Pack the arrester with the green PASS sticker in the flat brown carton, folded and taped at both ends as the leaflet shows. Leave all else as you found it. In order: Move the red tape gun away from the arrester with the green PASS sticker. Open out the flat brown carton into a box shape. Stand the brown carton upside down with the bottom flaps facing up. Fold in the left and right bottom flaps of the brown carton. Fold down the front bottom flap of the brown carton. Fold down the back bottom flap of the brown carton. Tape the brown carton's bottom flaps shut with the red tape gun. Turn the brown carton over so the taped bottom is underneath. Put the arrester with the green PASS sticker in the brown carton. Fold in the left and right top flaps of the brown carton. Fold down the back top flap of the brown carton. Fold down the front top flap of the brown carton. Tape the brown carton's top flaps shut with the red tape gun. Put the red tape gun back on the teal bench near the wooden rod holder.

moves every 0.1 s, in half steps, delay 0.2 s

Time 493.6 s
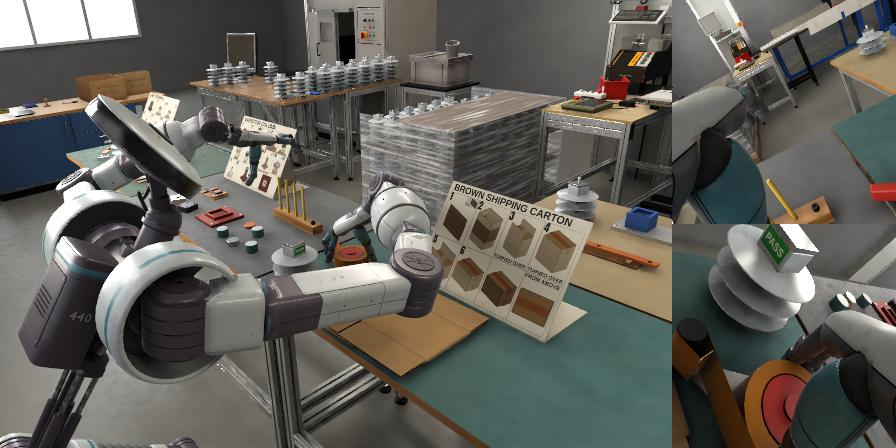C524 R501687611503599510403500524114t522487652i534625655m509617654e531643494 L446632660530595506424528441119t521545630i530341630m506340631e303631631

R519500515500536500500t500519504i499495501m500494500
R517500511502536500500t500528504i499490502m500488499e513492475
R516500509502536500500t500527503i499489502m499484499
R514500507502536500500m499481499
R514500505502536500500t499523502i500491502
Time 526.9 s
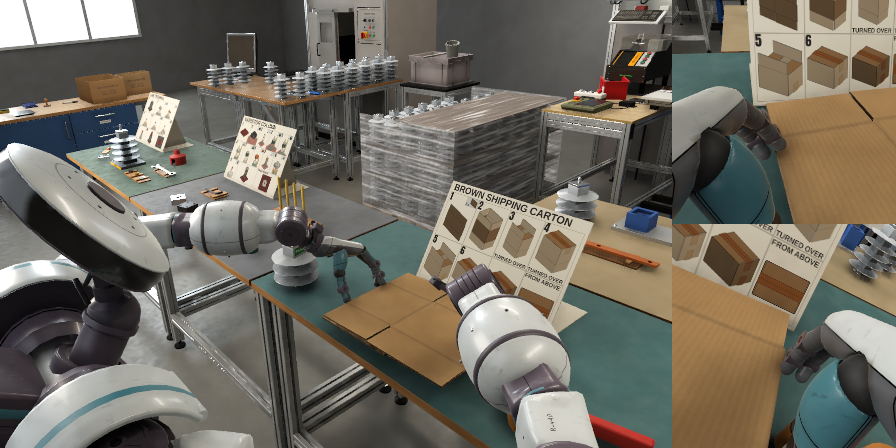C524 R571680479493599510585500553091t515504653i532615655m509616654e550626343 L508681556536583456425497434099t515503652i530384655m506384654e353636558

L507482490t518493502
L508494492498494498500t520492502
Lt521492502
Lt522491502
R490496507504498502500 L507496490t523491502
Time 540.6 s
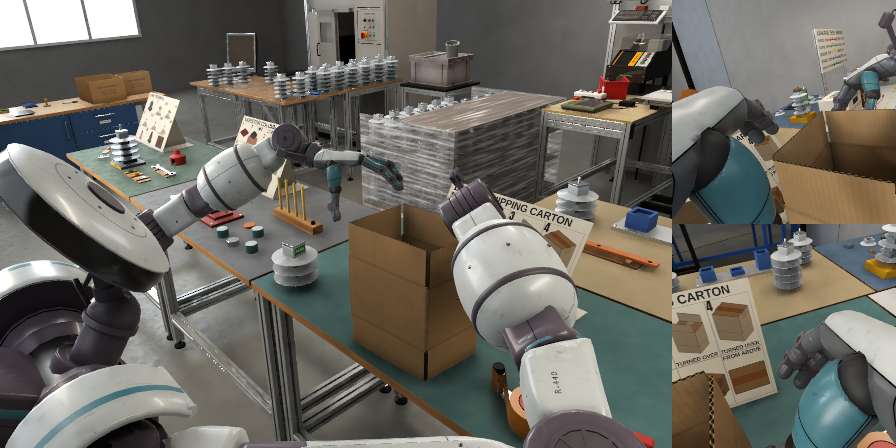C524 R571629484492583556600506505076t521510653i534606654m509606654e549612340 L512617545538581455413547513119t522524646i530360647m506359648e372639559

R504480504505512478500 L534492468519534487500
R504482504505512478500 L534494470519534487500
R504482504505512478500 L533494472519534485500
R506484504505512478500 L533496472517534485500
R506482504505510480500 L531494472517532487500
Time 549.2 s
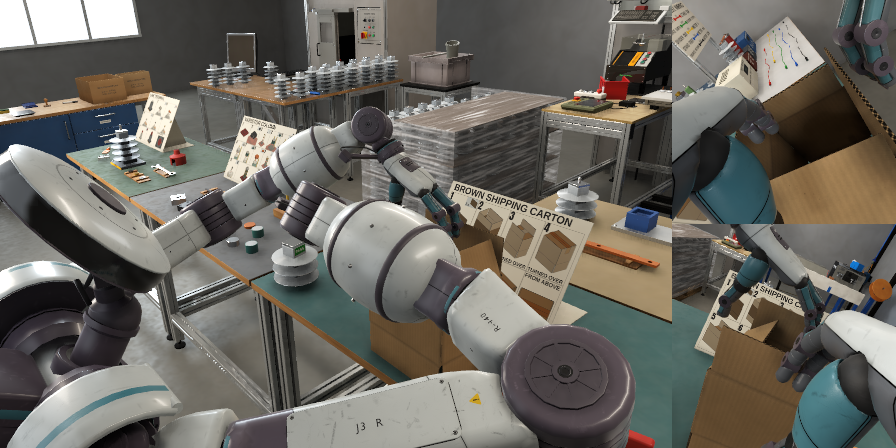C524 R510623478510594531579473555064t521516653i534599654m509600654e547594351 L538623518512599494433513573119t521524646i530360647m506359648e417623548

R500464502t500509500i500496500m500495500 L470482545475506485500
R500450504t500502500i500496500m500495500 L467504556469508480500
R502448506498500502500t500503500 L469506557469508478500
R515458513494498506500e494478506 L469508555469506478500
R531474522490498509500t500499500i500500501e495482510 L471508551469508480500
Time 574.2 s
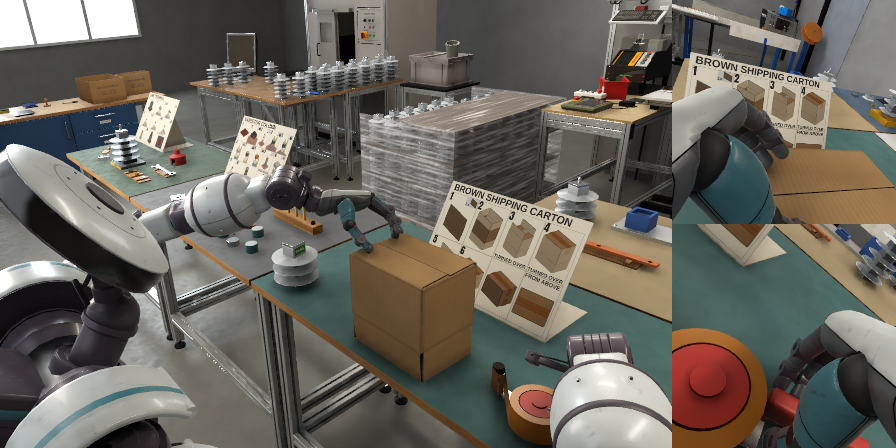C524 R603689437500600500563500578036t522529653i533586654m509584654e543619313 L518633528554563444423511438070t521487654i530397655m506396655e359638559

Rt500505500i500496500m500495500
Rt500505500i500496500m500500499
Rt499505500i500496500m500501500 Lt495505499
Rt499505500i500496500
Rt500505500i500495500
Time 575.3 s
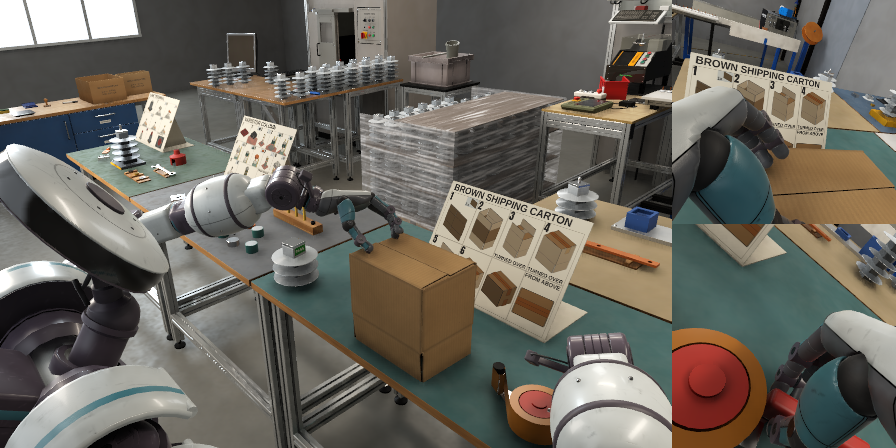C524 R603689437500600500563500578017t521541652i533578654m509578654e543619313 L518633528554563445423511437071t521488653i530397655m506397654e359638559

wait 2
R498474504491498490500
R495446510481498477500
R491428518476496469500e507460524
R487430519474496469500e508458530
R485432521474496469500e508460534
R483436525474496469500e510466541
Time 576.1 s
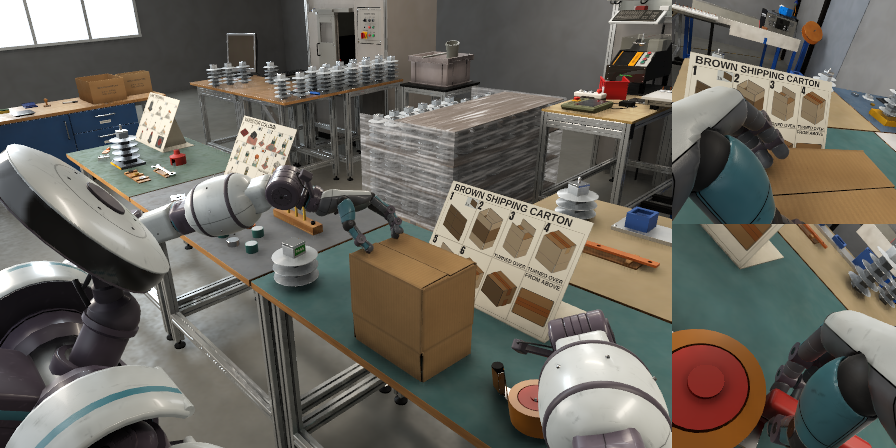C524 R603681438513599490561500579017t522541653i533578654m509577653e543615315 L518633528554563444423511438070t521488653i530397655m506397654e360637559

R479440527476496467500e510466545 Lt495504500
R475444529476496467500e510466549
R470446531476496467500e508462548
R468450532476496469500
R470456535476492469500t501523492
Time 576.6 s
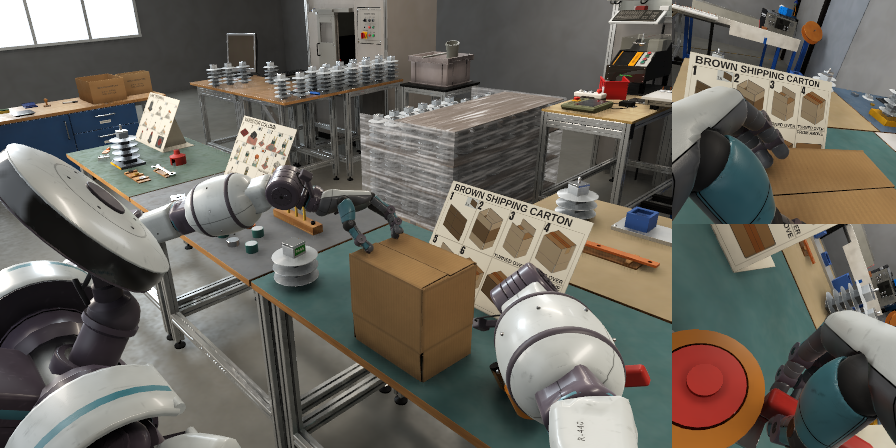C524 R599664443543585470558499581017t522541653i533578654m509577653e546605326 L518633528554563444423511438070t521487653i530397655m506397654e360638559

R474460539477486471500
R474466539479484471500
R470468539481482471500 Lm498500501
R466472536484482469500e500474536
R464478534484482469500 Lm498500500
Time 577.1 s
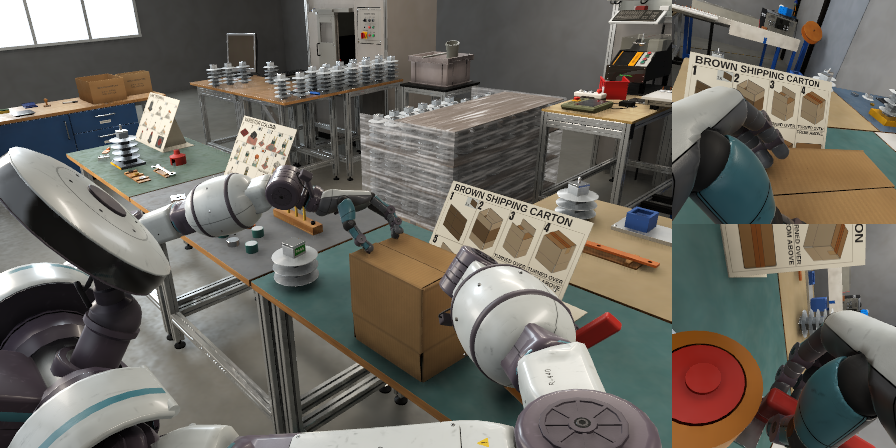C524 R594654451564566462551500586017t523541653i533578654m509577653e547600335 L518633528554563444423511438070t521487653i530397655m506397654e360638559

R460480532486482469500
R459486528486482469500 Lt496503499
R461486524488480469500
R465484520488478469500 Lm499499500
R473480513491476472500t499523492i499486496m500492497e497490490
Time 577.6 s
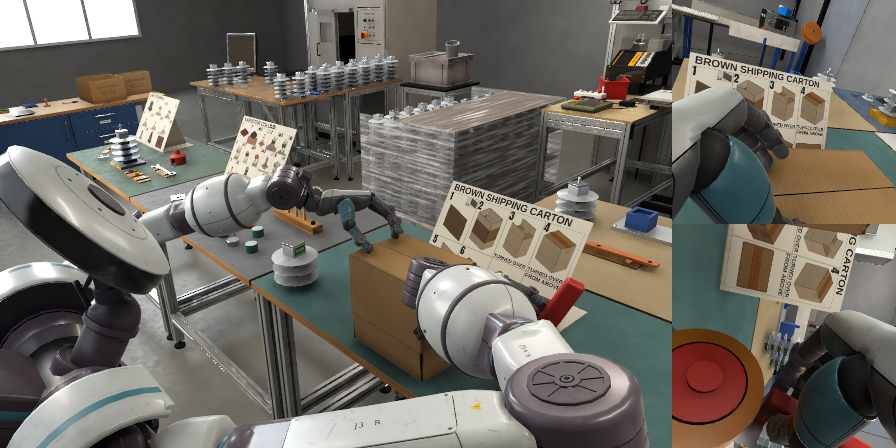C524 R585647459585541467537500593017t523541653i533578654m509577653e547596343 L518633528554563444423511438070t521488653i530397655m506397654e360638559

R478476507493472474500e496496468
R480476501493470476500e496514452
R480480495495470476500e497532440 Lt495502500
R480482491497470474500e495538434
R479478489499470476500e489524431 Lm498500501
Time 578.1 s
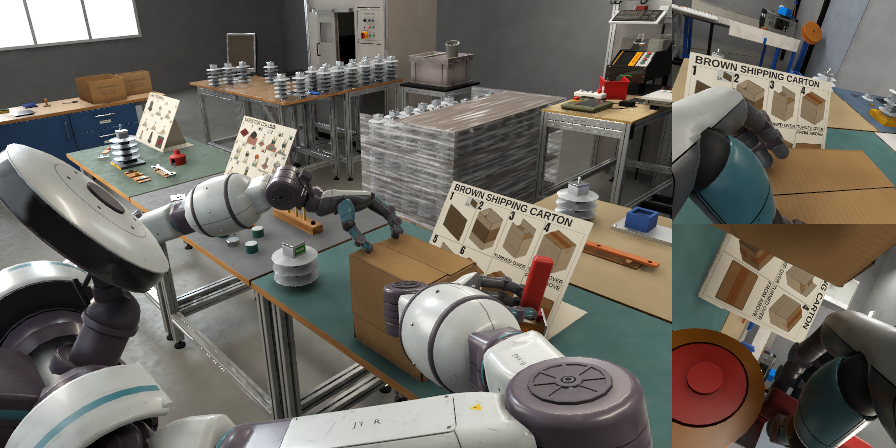C524 R578641463598516485515500599017t522541653i534577655m509577653e546596339 L518633528554563444423511438071t521488653i530397655m506397654e360638559

R477460487499468484500
R475446487498466494500e475514405
R477430485500466498500e469518400
R479432485500466500500e467516404
R479430485500464500500e465524410
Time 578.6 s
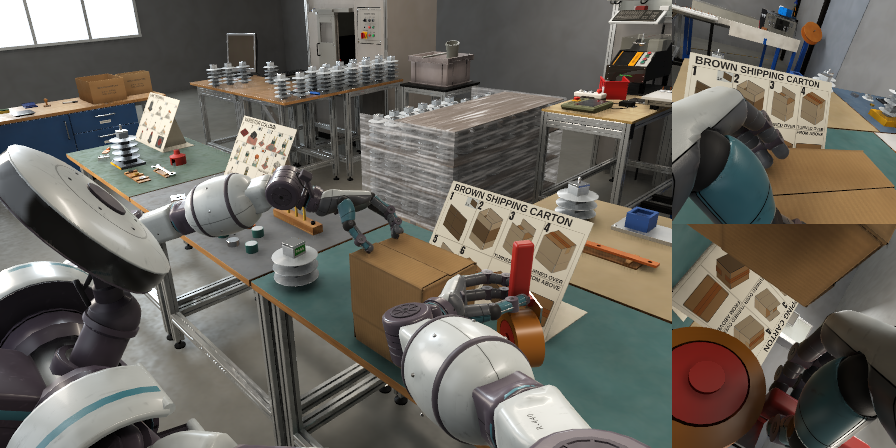C524 R572632461599500512488500599017t522541653i534577655m509577654e543601320 L518633528554563444423511438070t521488653i530397655m506397655e359638559

R479426487500464500500e464518418
R479432485500464502500e464514428
R481434487500468500500e469512440
R488454493500478500500e480510461 Lm499500500
Re493506484
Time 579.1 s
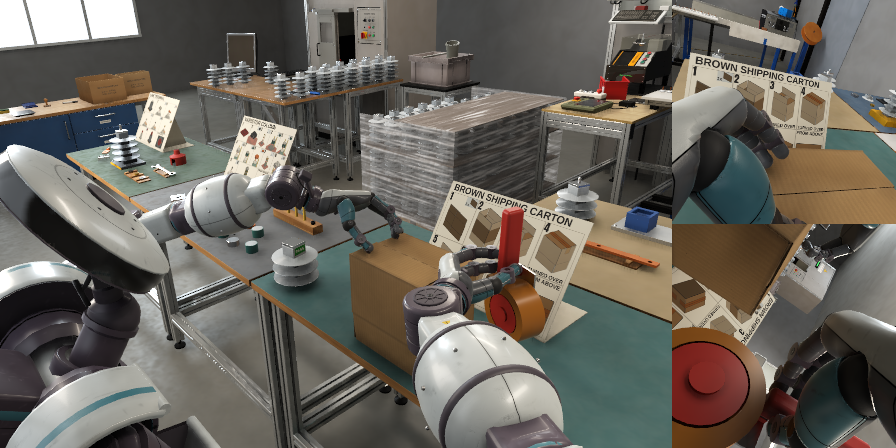C524 R566615458592500540460500592017t522541653i534577655m509577654e535606300 L518633528554563445423512438070t521487653i530397655m506396655e359638559

hold
Lm499501500
R502500500
R502504494506502502500
R507516486520504509500
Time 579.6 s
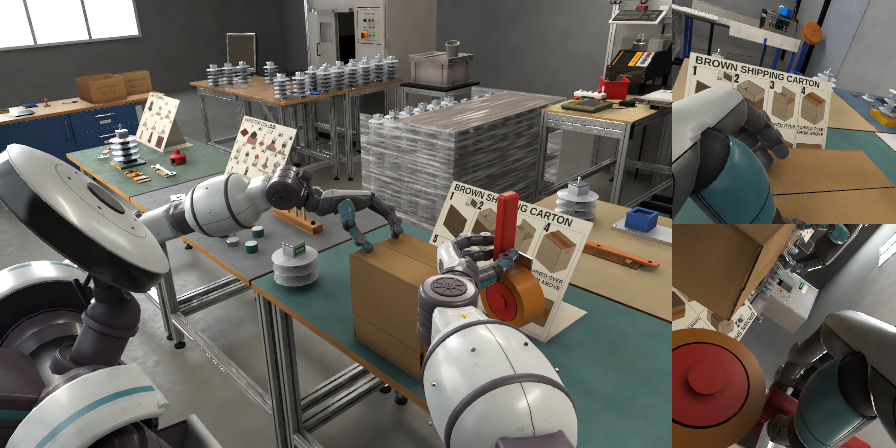C524 R564609458587500549451500587017t522541653i534577655m509577654e533607295 L518633528554563444423511438070t521487653i530397655m506396654e359638559

R509528478529504516500
R509530476533504518500
R509526476535504516500
R509526476535506516500
R509528476533506516500
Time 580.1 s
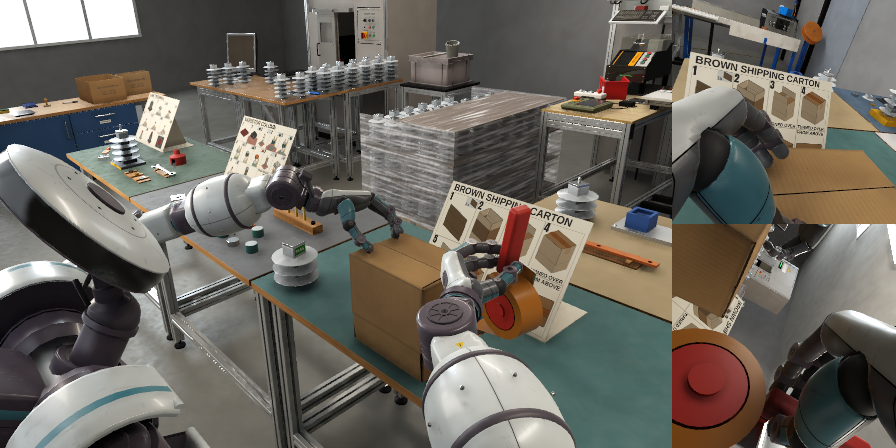C524 R565613454589500546455481587017t522541653i534577655m509577654e531616292 L519633528554563444423511438070t521487653i530397655m506396654e359638559

R509528478533504516500
R511532483533502516500 Lm498501501
R517534489535498516500e500522500
R522536495533492518500
R528538503531486518500t503522493m499489496
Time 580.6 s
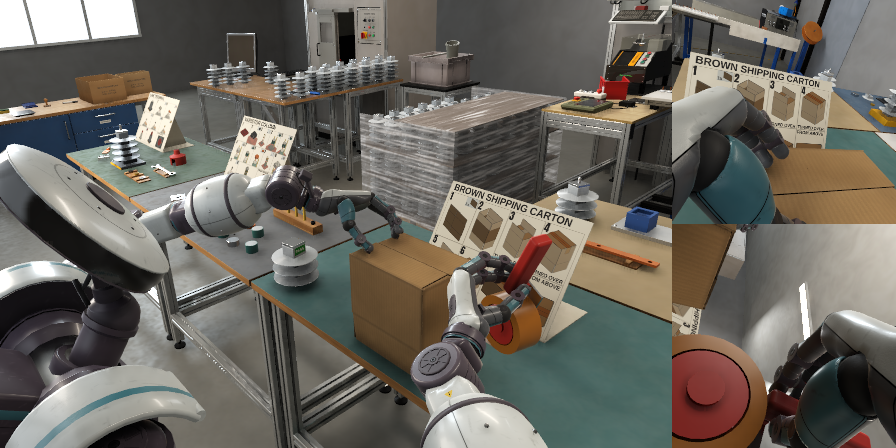C524 R567620448590500543463450578016t520541652i534576654m509578654e530625289 L518633528554563444423511438070t521487653i530397655m506396654e359638559

R534542510529482516500 Lt495502500
R535542514527480515500 Lm499501500
R533538516527480515500t505523492i498490496
R529534514529482518500
R519526511529486520500
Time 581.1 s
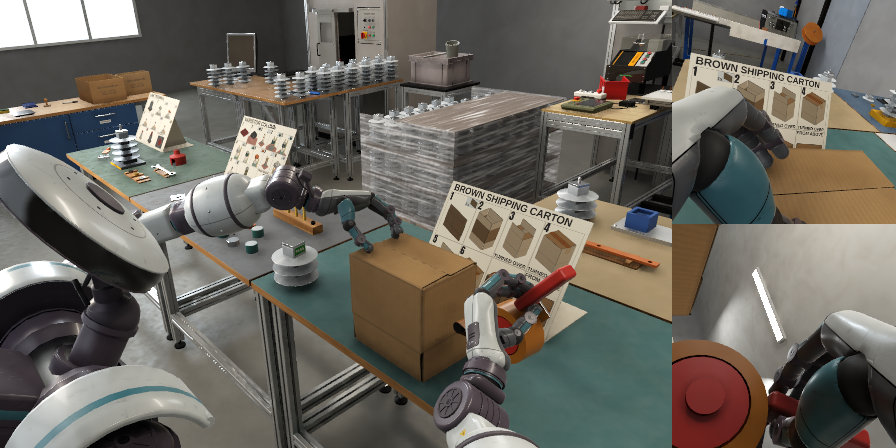C524 R574630449585501553464426558017t519540653i534575654m509578654e531631290 L518633528554563445423512437070t521487653i530397655m506397655e359638559

R510514507531494522500e515518527
R502502504531500524500e515514527
R498500506531500524500t507524492
R498500504531500524500 Lm498502500
R498502504531502524500
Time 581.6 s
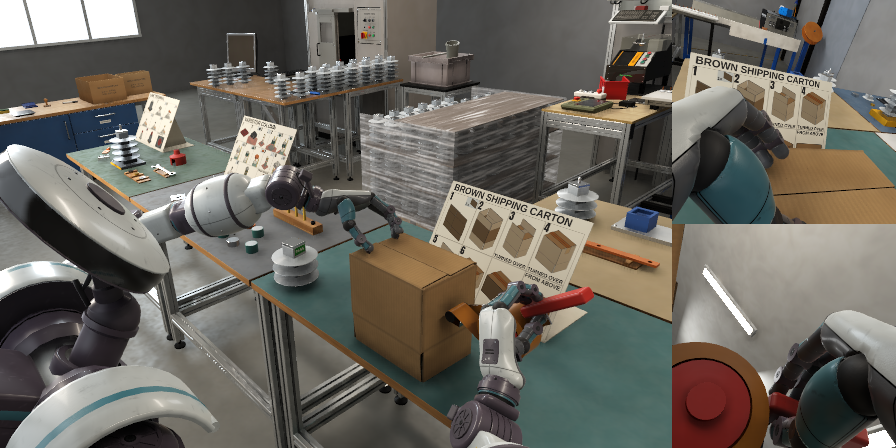C524 R578635451579500562476408531017t518540653i534574654m509579654e534637297 L518633528554563445423511438070t521487653i530397655m506397655e360638559

R498502504525502519500
Rt510524492i498492497m499487495
R500500504506500504500 Lt496502500
Rt513524492 Lt496502499
hold
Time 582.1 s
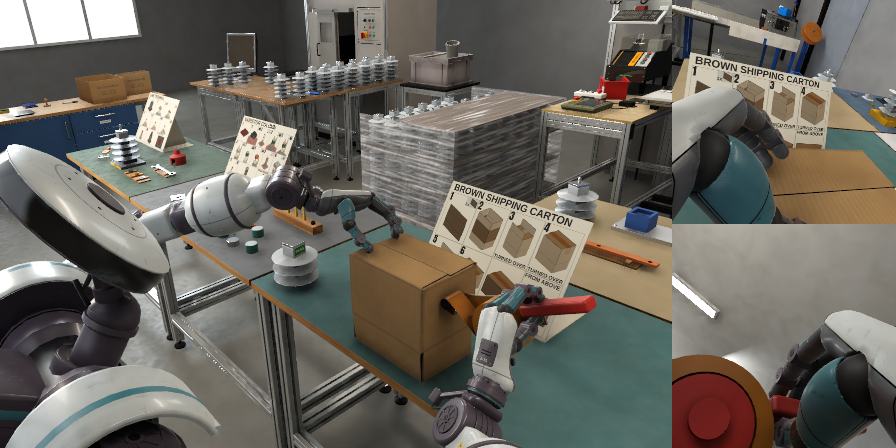C524 R577635451579500561489401513016t515540652i533572653m510580654e536640301 L519633528554563444423511438070t521487654i530397655m506397655e360638559

Lm499502499
R502504504504500504500t514525492i499494498m498486494
R504508504506500506500e505500510
R506510504508500506500t515525492
R506508504510500507500 Lm499502501
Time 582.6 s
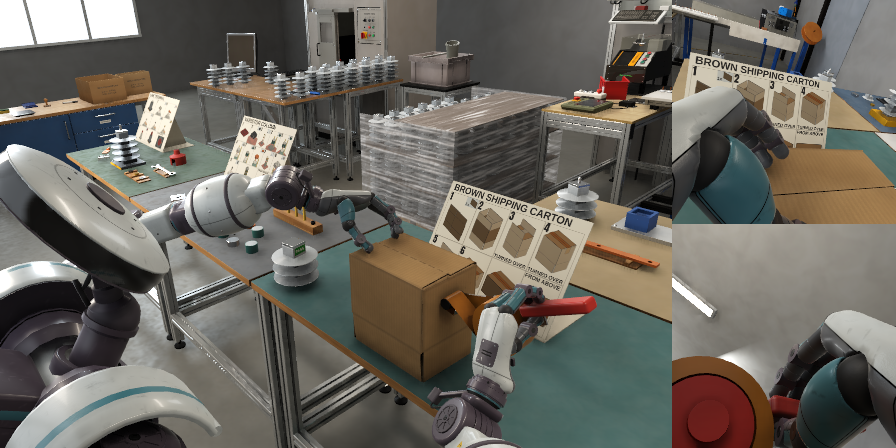C524 R578636451579500562491401512017t516539652i533572653m510580654e536641302 L518633528554563445423511438071t522488653i530397655m505397654e359638559

R504496504t516526492 Lt496501500
R500484504506500504500
R498472504
R498474504t517526491
R500472504504500504500
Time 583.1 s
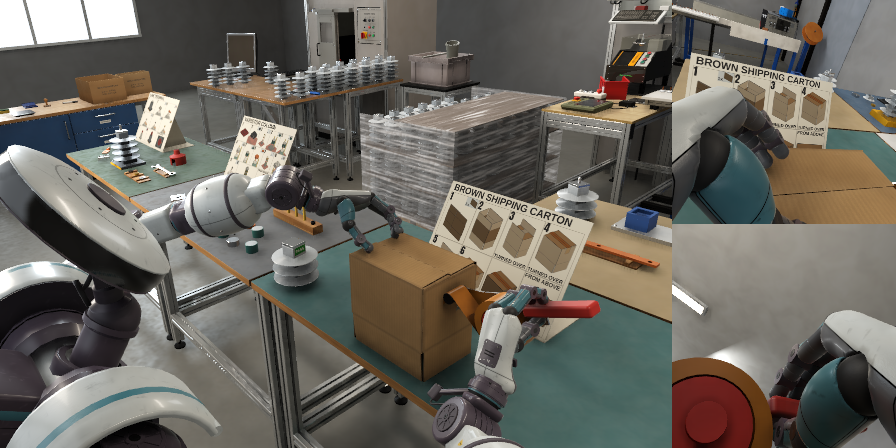C524 R579635451579500562494400507017t516539653i533572653m510579654e537641303 L518633529554563445423511437071t522488653i530397655m506397654e359638559

R498474504
R498472504t518526491 Lt496500501m500501501
R498474504
R498480504498500498500 Lt496500500
R498490504490500492500m497485493e498484494
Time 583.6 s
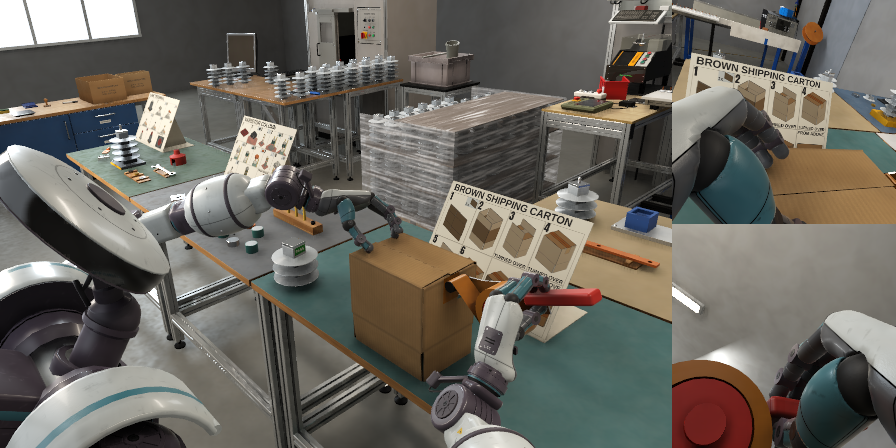C524 R579629451579500561495400506017t516539653i533572653m510579654e537640303 L518633529554563445423511437070t522487654i530397655m506397655e359638559

R498492504477500483500
R500490504465500474500
R498490502460500468500
R500492500460498468500t516527491m499488495 Lm499502500
R504488496461498472500
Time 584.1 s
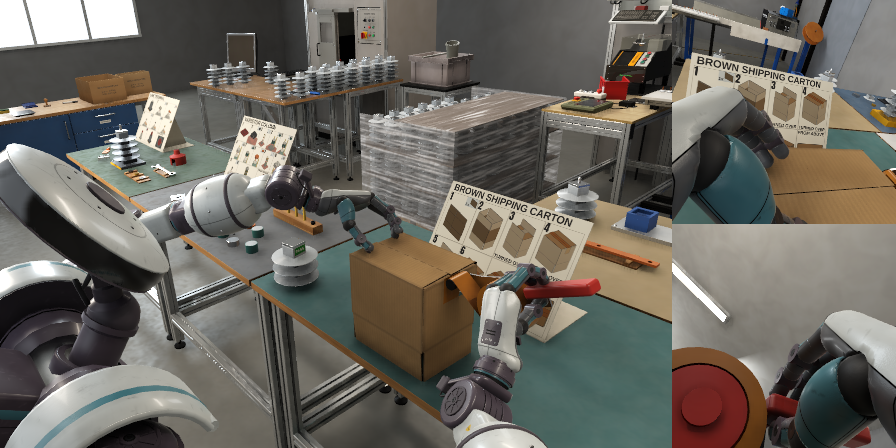C524 R579626452579500561481405525017t520538653i533573653m508578653e535636299 L518633529554563445423511437070t522487654i530397655m506396655e359637559

R508484492465500474500
R510484491469500476500t508526490i498489496m500491496 Lt495501499m498502500
R510484491469498476500t505525491
R508480494469498476500e487474479 Lt495502499
R502474500467500476500t503525491
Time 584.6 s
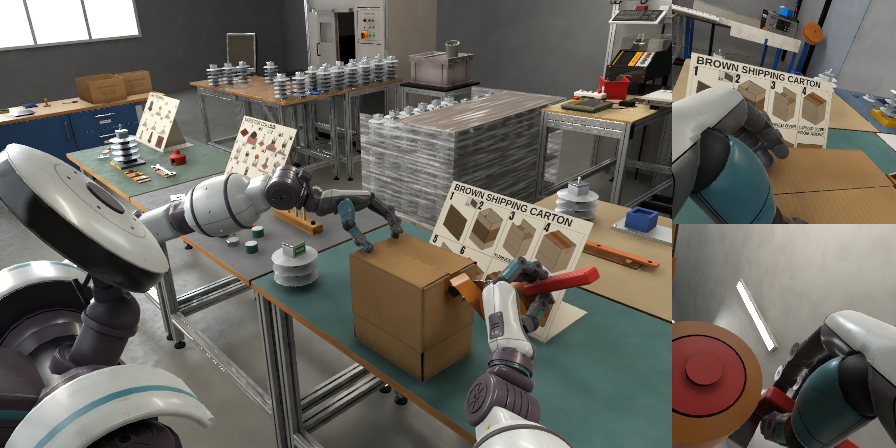C524 R580624451579499561459425552016t528540653i533577654m508575653e531631291 L518633529554563445423511437070t522487653i530397655m506396655e359637559

R491466514467500476500 Lm499502500
R483460525469500478500t502525491m500493497
R476454533469500478500 Lt495501500
R474454535469500478500t501524491
R476456531473500479500
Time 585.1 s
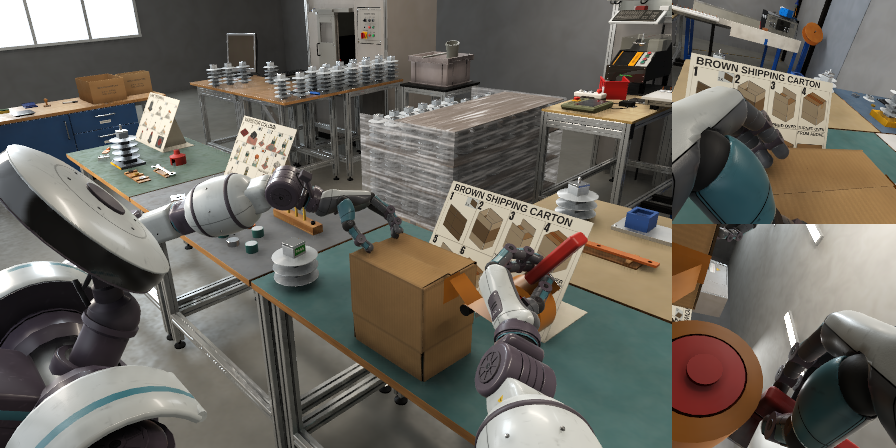C524 R578616453579500561446453570016t528540653i533577654m508575653e530625288 L518633529554563445423512437070t522487653i530397655m506396654e359638559

R479462527477500481500t500524491e509450518 Le500504500
R481466525477500483500e505444516
R481468527477500485500t499524492e505436518 Lm499503500
R480470529477500485500e503426520 Lt495501500
R478474533477500483500t498523492e503420528
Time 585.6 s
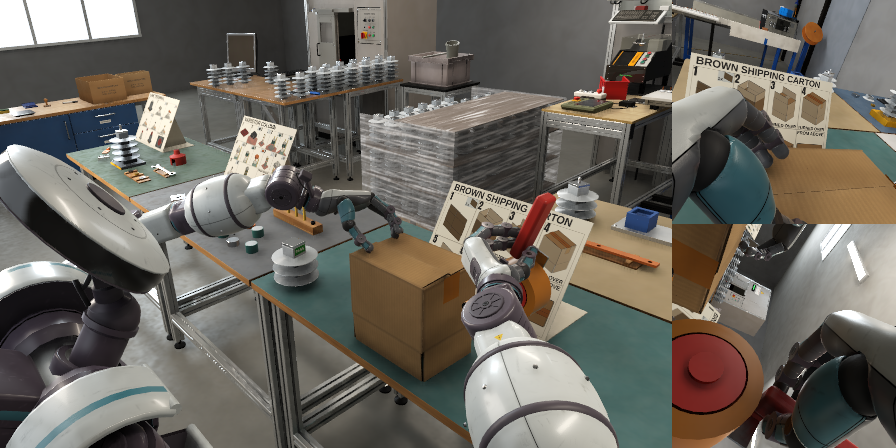C524 R572605461579499561440482578016t528540653i533577654m508575653e532610294 L518633529554563445423511437070t522487653i530397655m506396654e359638559

R470474541473500481500e500404538
R462478548469500476500t497524492e497392550
R453480558467500476500e499394562
R453486562467502474500e504414570
R451490564465502476500t496523491e508430577
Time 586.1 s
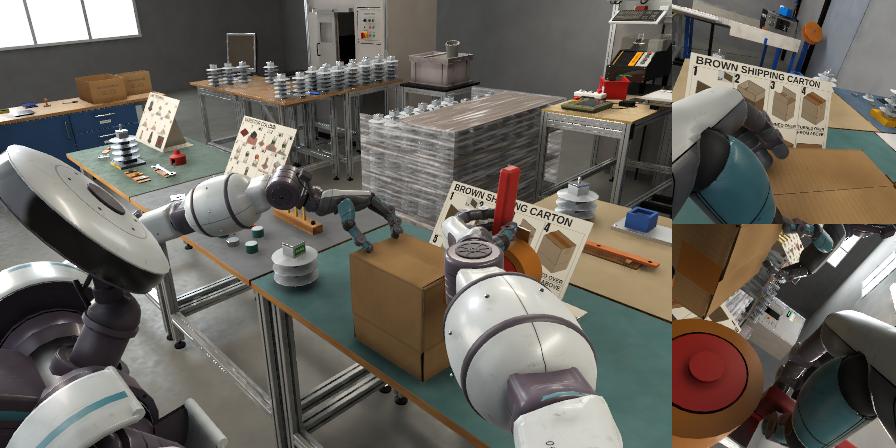C524 R565600470579499562439508578016t527540653i533578654m508575653e533592301 L518633529554563445423511437070t522487653i530397655m506397654e359638559

R449492565467502476500e510440583
R440486575473500481500t495523492e515456593
R434482585481500485500e523476601
R434482587t494522492e531504606
R440480583496500498500e535524598
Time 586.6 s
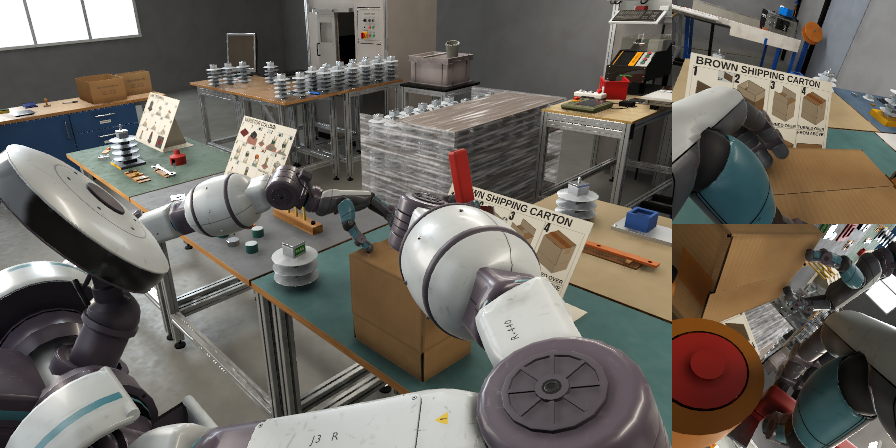C524 R551597486579499561444539573016t527541653i533578654m508575653e535576321 L518633528554563445423511437070t522487653i530397655m506397654e359638559

R452484570e530530586
R461488556e522528571 Lt494500500
R472494543502500500500t498522492i499489497m500488495e519532553
R478498533504500502500e518536543
R480502529
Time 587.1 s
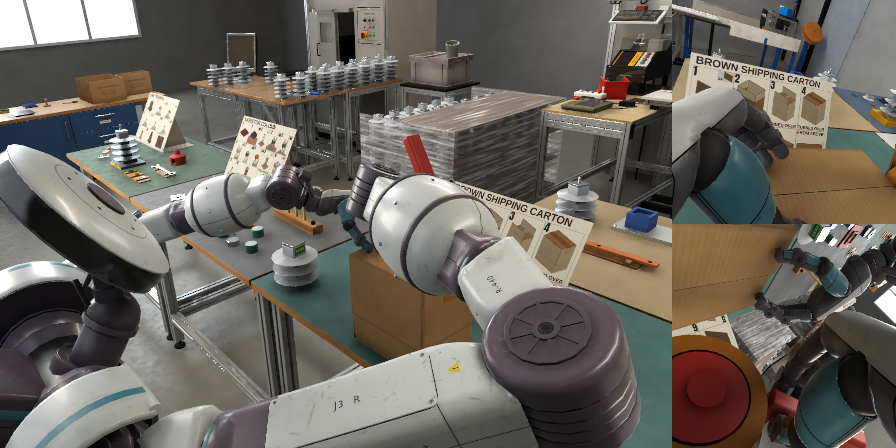C524 R537593505579500561445543572017t520541653i533576654m509580654e543581347 L518633529554563445423511437070t522487654i530397655m506397654e359638559

R483502525
R489502517502498500500
hold
Rt502523492i498491497m499486495 Lt495500499
R502502500
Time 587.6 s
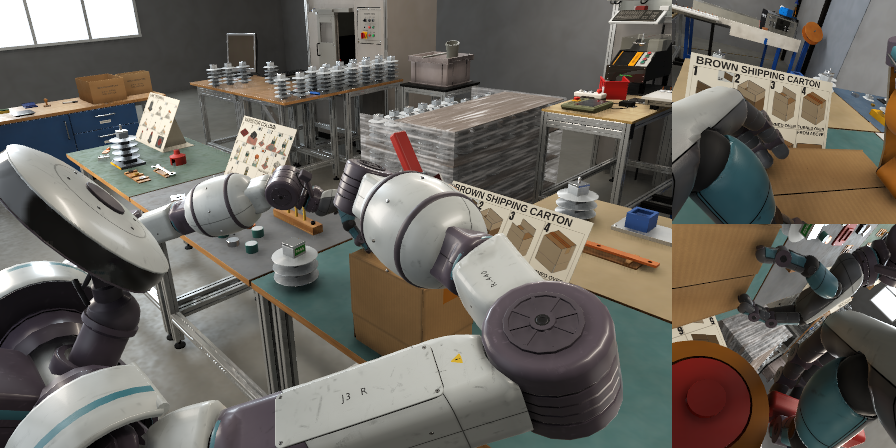C524 R534593510579500561444541572017t520540653i533575654m509580654e544583353 L518633529554563445423511437070t522487654i530397655m506397654e359638559

hold
R500504508
R497504514
R491504520502500500500
R487502523
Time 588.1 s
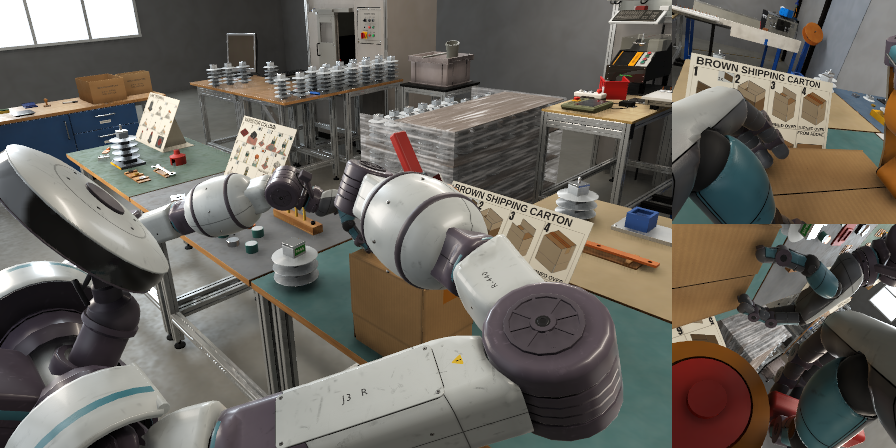C524 R534593510579500562444541572017t519540653i533575654m509580654e544584354 L518633528554563445423512437070t522487653i530397655m506397654e359638559

R485502525
R485500525t504523492m499485494 Lt495500500
R483502523502500502500
R483502523
R485502523
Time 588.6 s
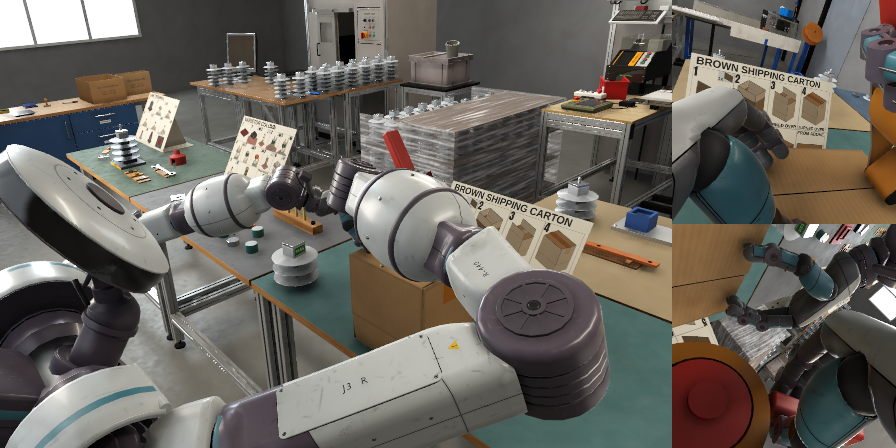C524 R530593515579499561444541572017t519540653i533575654m510580654e544584360 L518633528554563445423512437070t522488653i530397655m506397654e359638559

R485500525e494492530
R485502525502500502500e495492528 L502502498504500502500
R483502523e495494528 L498482494508500500500
R483502523e496500530 L479476479516502499500
R483500521 L448484457520506497500t499500500m500499500
